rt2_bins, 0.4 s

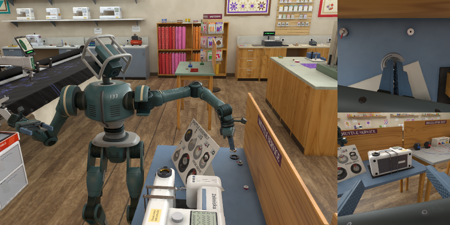R 333 -266 350, 44 90 -7, 89 -42 18, 110. L 202 707 213, 4 23 -97, 96 -28 -2, 4. Base. Camera 1564 464 894, -94 -7 -34, -6 100 -2

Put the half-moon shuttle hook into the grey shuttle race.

0 128 128 128 128 128 128 0 135 113 210 145 142 53 254 128 128 128
